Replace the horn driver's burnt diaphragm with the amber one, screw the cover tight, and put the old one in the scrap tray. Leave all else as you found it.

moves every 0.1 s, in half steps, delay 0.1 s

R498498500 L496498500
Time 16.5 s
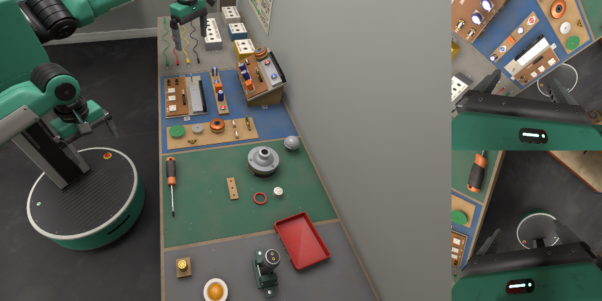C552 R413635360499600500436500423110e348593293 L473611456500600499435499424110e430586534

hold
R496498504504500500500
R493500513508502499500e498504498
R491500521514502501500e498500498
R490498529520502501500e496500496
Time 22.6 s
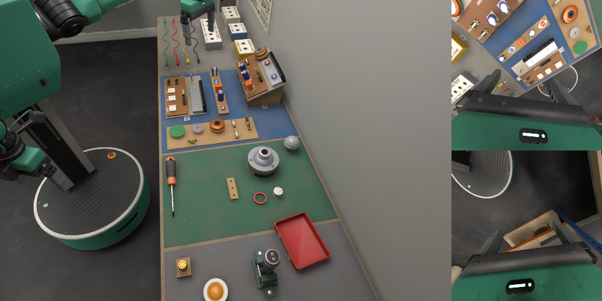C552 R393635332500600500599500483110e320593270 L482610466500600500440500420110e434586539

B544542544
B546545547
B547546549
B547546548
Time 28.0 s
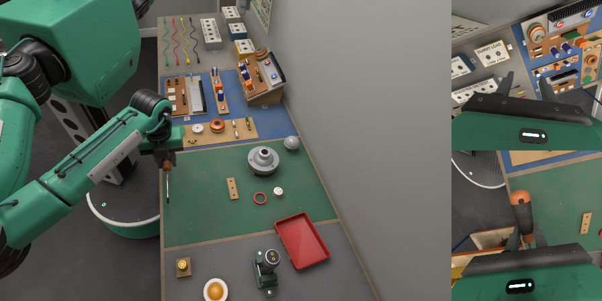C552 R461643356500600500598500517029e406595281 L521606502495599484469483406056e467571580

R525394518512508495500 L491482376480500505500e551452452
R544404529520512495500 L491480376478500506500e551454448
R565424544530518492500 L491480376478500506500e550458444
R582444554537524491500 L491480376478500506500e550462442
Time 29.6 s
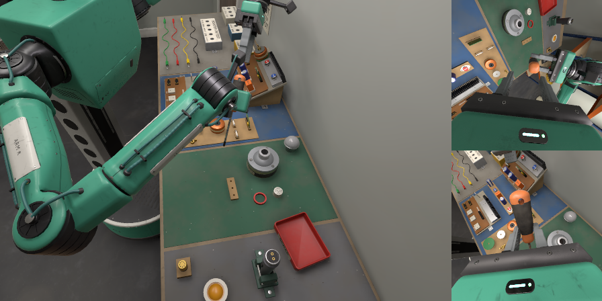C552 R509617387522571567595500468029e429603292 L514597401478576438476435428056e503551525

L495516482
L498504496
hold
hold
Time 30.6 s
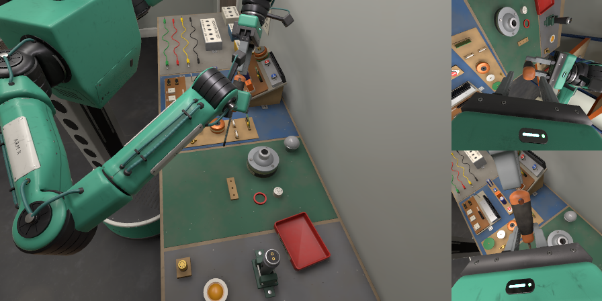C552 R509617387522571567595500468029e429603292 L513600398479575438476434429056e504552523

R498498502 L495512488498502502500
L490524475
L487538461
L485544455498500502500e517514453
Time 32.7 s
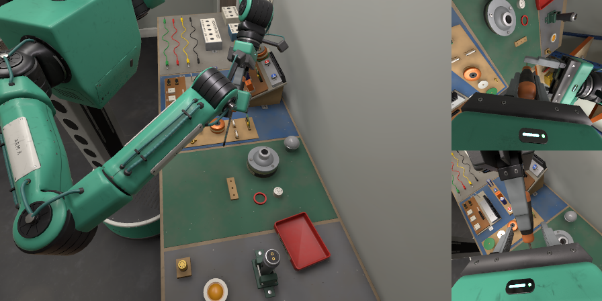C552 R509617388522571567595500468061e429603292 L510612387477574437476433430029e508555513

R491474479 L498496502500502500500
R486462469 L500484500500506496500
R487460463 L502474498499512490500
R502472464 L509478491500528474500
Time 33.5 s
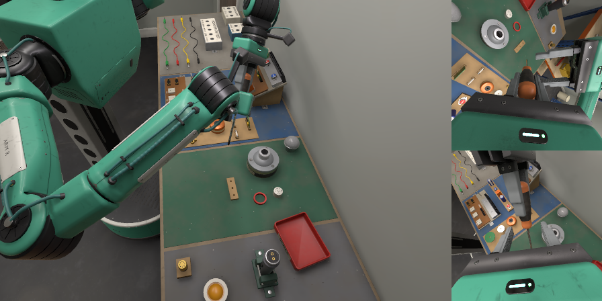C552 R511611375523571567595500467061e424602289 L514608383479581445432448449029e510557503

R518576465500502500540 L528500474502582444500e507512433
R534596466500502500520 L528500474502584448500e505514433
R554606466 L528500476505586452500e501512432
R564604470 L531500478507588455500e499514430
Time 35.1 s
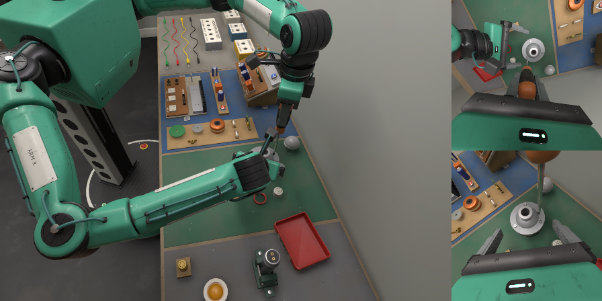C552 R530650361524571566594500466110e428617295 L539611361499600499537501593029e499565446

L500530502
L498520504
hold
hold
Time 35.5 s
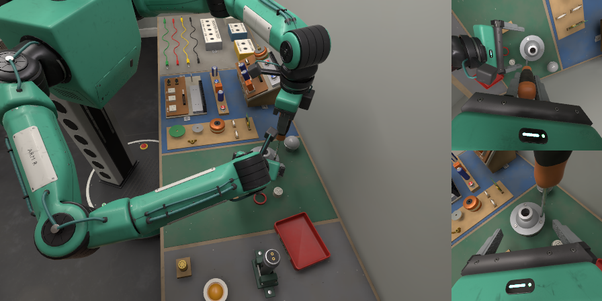C552 R530650361524571566594500466110e428617295 L539616361500600500543500590029e499567445

hold
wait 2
R500498504
L496498506
hold
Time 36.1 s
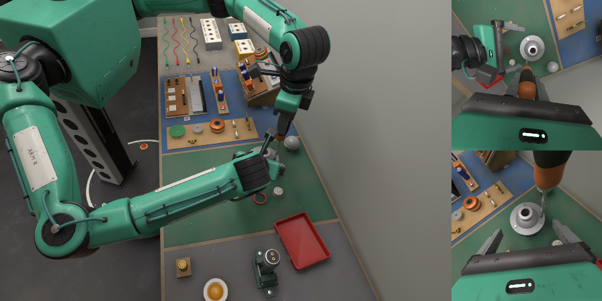C552 R530650361524571566594500466110e428617295 L539616361500600500543500591029e500567446

L498496504
hold
R498498504
R503508514
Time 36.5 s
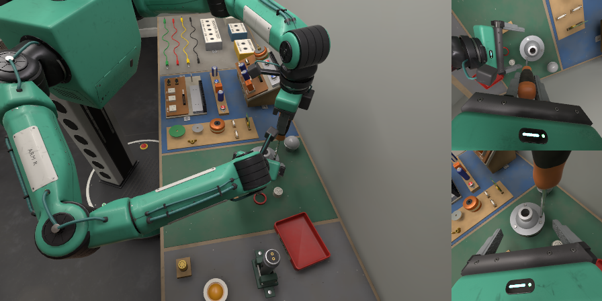C552 R530650361524571566594500466110e428617295 L539616361500600500542500591029e500567446

R510520527
R515534539
R515542545
R511538539e519516521
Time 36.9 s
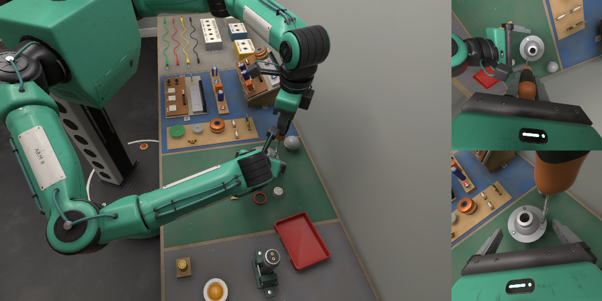C552 R532655367524571566594500466110e430620298 L539616361500600500542500591029e500567446

R508524528
R503510514
hold
hold
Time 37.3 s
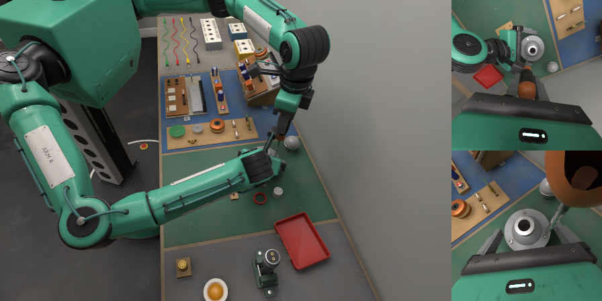C552 R534660371524571566594500466110e433622300 L539616361500600500542500591029e500567446

R498498502500500500460
R498498502500500500460
R498498502500500500460
R500498502500500500490
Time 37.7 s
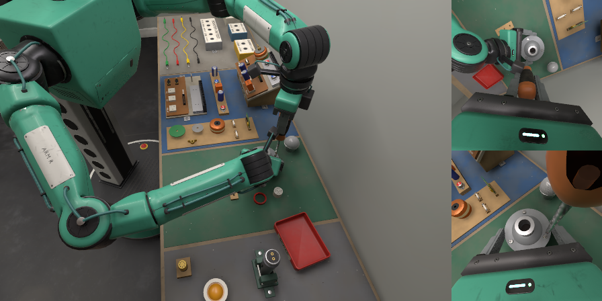C552 R534660371524571566594500466098e433622300 L539616361500600500542500591029e500567446

R500498502500500500490
R500498502500500500490
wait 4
L498508500
L496520498
L496524498
L498518502
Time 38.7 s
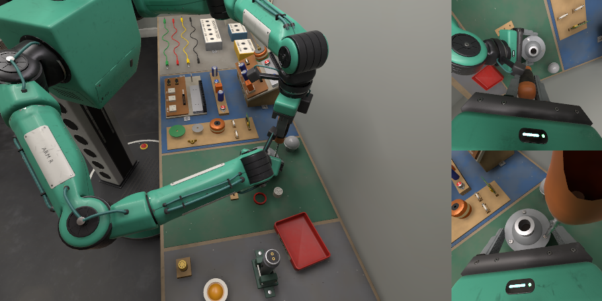C552 R534660371524571566594500466098e433622301 L539619360500600500542500591029e500569445

L498510504
L498502504
hold
hold
L500502504
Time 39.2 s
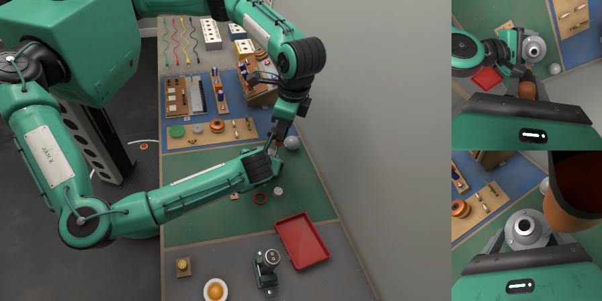C552 R534660371524571566594500466098e433622301 L539621360500600500542500591029e500570445

L500508504
L500510504
L498506502500492500500
L498502502498452498500
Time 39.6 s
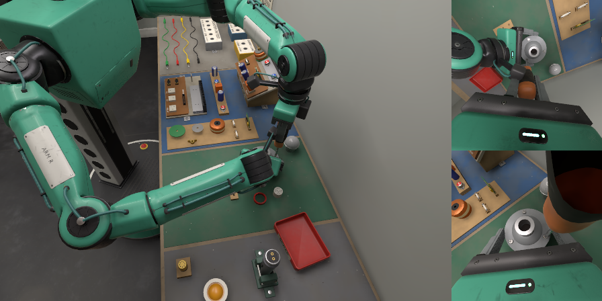C552 R534660371524571567594500466098e433622301 L539623360500600500542500591029e500571445

L498502502498408498500e498496494
L500502502498384498500
L500502500500380498500
L500500502500380498500e495502490
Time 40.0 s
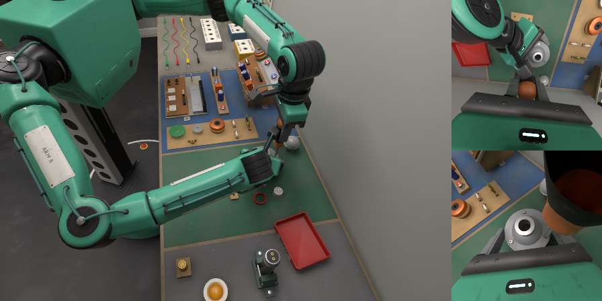C552 R534660371524571566594500466098e433622301 L539623360500600500477500597029e500570445

L500500502498380498500
L500500502498380498500e495496492
L500500502498380498500
L500500502500380498500
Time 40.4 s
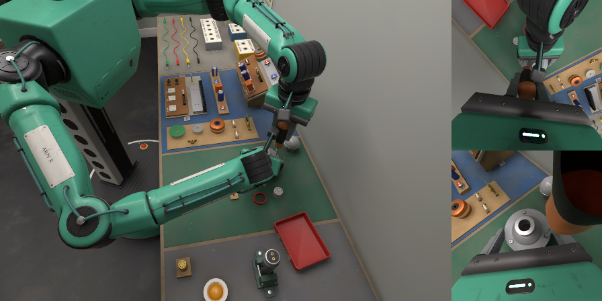C552 R534660371524571566594500466098e433622301 L540623360500600501406500534029e499569445

L500500502498380498500e495496492
L500500504498380498500
L498500504498382498500
L498500502498382498500e497496492
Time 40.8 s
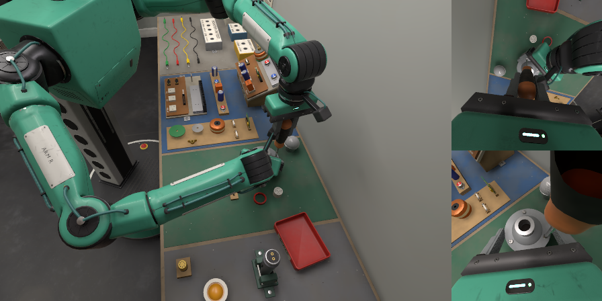C552 R534660371524571566594500466098e433622301 L540623360500600501409500459029e499567444

L498500502500380498500
L498500502500380498500
L498500504498380498500e498496496
L498500504498380498500
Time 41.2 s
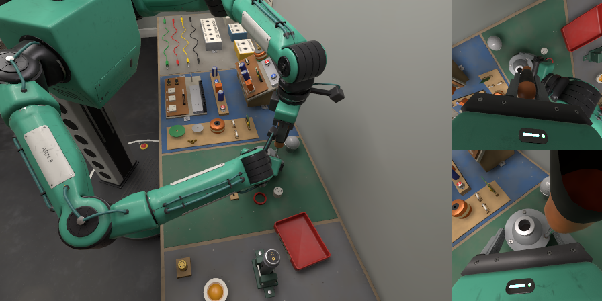C552 R534660371524571566594500466098e433622301 L540623360500600501473501404029e498566444

L498500502498380498500e493494492
L498500502498380498500
L498500502498380498500e495494492
L498500502498380498500
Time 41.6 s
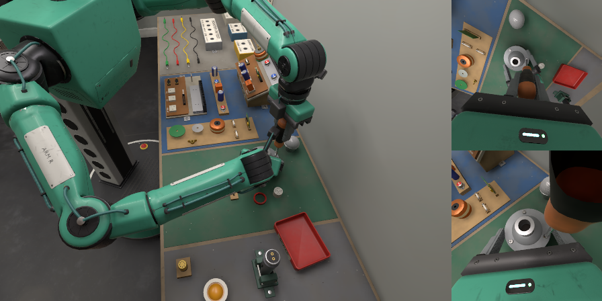C552 R534660371524571566594500466098e433622301 L540623361500600500557500418029e497563444

L498498502498390498500
L498492502498436498500
L498486502498492500500e496498494
L498486502498552500500e497500492
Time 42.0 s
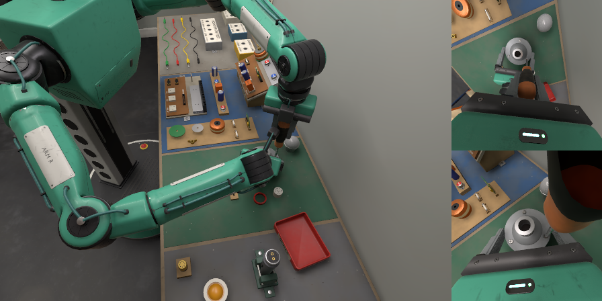C552 R534660371524571567594500466098e433622301 L539622360500600500593500463029e496561444

L498492504500596500500e502512494
L500496504500616500500e504520494
L500498502500618502500
L498498502500618502500
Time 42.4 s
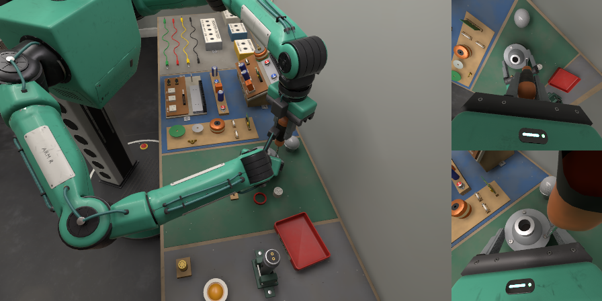C552 R534660371524571567594500466098e433622301 L540621360500600500550500414029e497562444

L498498504500620500500e504516494
L500496504500620500500
L498498502500620500500e499514490
L498500502500620502500
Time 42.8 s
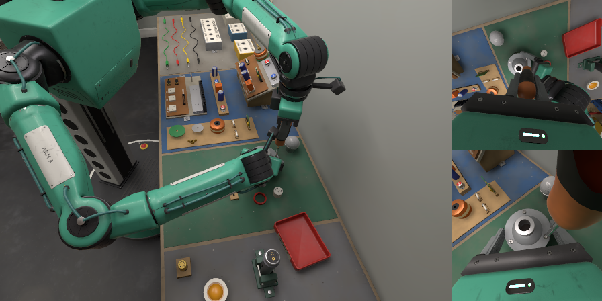C552 R534660371524571567594500466098e433622301 L540621360500600500466500406029e498564444

L498498502500620500500e499514492
L498498502500618500500
L498496502500618500500e497510492
L498498504500620502500
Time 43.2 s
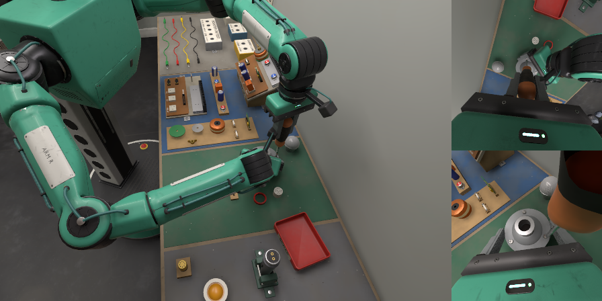C552 R534660371524571567594500466098e433622301 L540621360500600500406500466029e498566444

L496498504500620502500
L496500504500620500500e502512494
L496498502500620500500
L498496502500620500500e497508492
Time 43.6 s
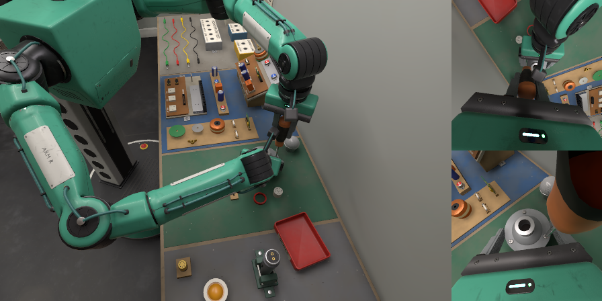C552 R534660371524571567594500466098e433622301 L539621360500600501414500551029e499568445

L498498504500620502500
L498496504498618502500
L498498504498618500500e502508500
L498498504500620500500
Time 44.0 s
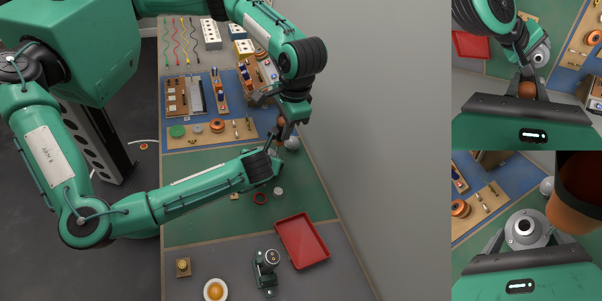C552 R534660371524571567594500466098e433622301 L539621360500600500495500600029e500570445

L496498504500612500500
L496500504500572500500
hold
L498496502500504500500
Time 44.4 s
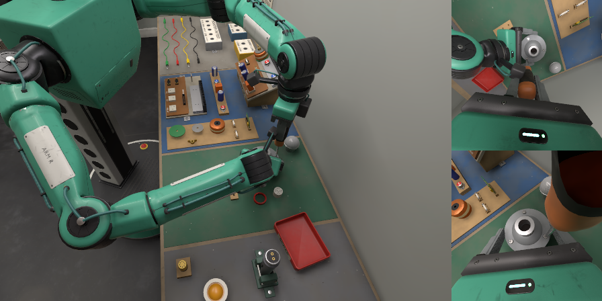C552 R534660371524571567594500466098e433622301 L539621360501600500547500588029e501571446

hold
hold
L498504504
L498508504
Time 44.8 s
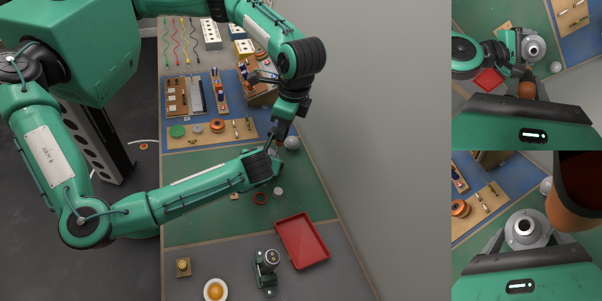C552 R534660371524571567594500466098e433622301 L539621360500600500547500588029e500571445

L498510504e498504496
L498508504500492500500e496500494
L498504502498452500500
L498502502500408500500
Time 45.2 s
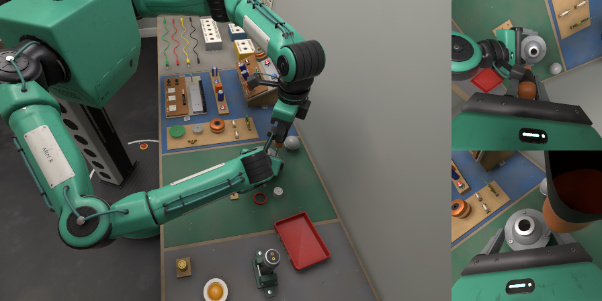C552 R534660371524571567594500466098e433622301 L539623360500600500541500591029e500571446

L498502502500384500500e495504490
L498502502500378498500
L498502502500378498500e493498492
L498502502500378500500
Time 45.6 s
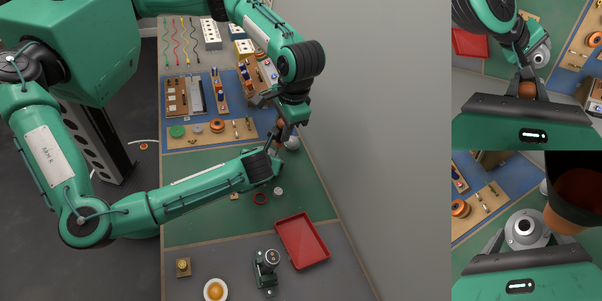C552 R534660371524571567594500466098e433622301 L539623360500600500451500587029e500570445

L498502502498378500500e496496494
L498502502498378498500
L498502502500378500500
L500502502500378500500e493504490
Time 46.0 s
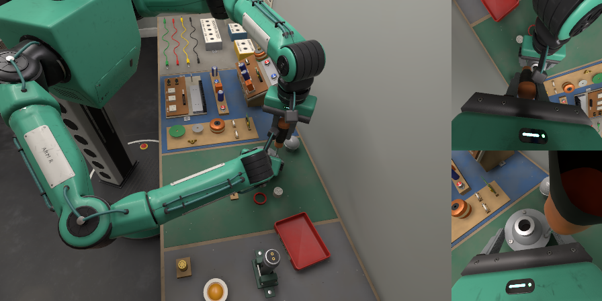C552 R534660371524571567594500466098e433622301 L539623360500600501401500517029e499568445

L498502504498378500500
L498502504498378498500e498496494
L498502502500378500500
L498502502500378500500e493500490
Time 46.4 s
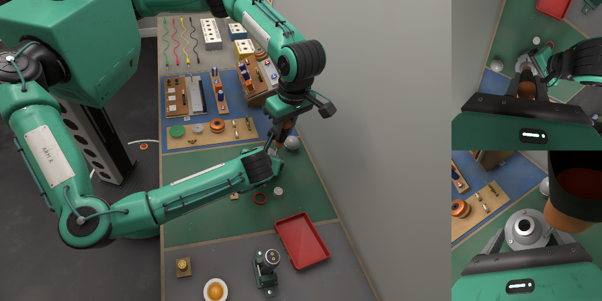C552 R534660371524571567594500466098e433622301 L540623360500600500418500443029e499567445

L498502502500378498500
L496502504498378498500e498494496
L498502504498378498500
L498502502498378500500e493496492
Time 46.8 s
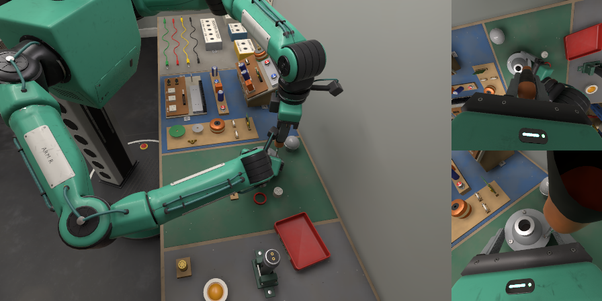C552 R534660371524571567594500466098e433622301 L540623361500600500493500400029e498565444

L498502502500378500500
L496502502500380498500
L496502502500380498500e492494495
L498500502498388500500
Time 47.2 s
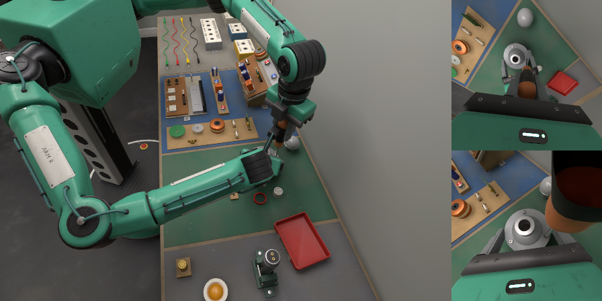C552 R534660371524571567594500466098e433622301 L539623361500600500573500432029e497563444

L496494502500434500500
L496486502500490500500
L498486504498552500500
L500492504498596502500e502512496
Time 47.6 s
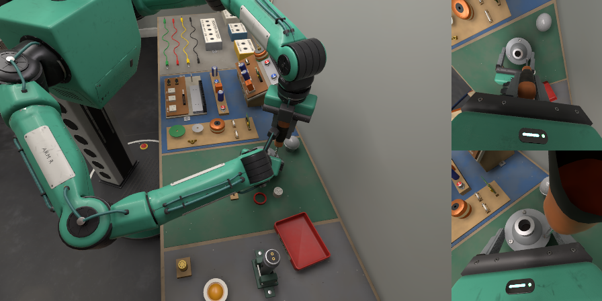C552 R534660371524571567594500466098e433622301 L539621360500600501591500459029e496561443

L500498504500616502500e500516494
L498498502500618500500
L498498502500618500500
L498498504500620502500e500516496
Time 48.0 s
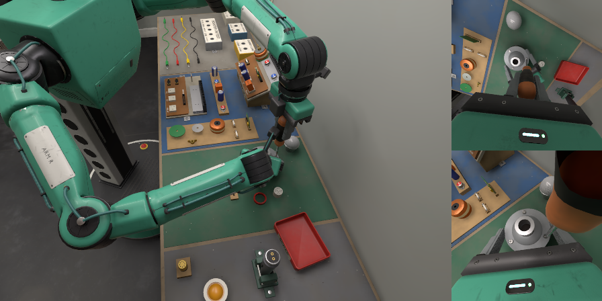C552 R534660371524571567594500466098e433622301 L540621360500600500531500405029e497563444

L498498502500620502500
L498498502500620500500
L498498502500620500500e500514494
L498498504500620502500
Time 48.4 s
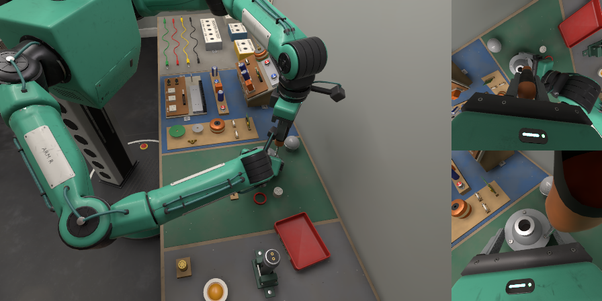C552 R534660371524571567594500466098e433622301 L539621360500600500446500416029e498565444

L498496502500618502500
L498498502500618500500e500514494
L498498504498620500500
L498498504500620500500e500510496
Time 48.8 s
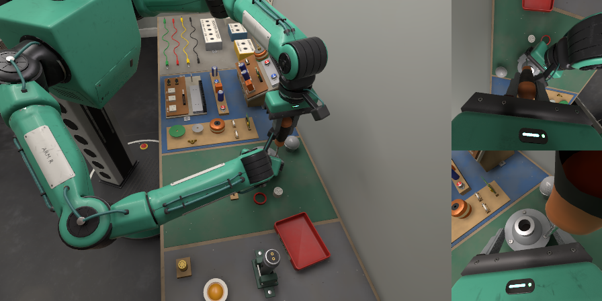C552 R534660371524571567594500466098e433622301 L539621360500600500401500487029e499567444

L498500504500620502500
L496498502500620500500e499510490
L496498504500620500500
L498496504500620500500e498508496
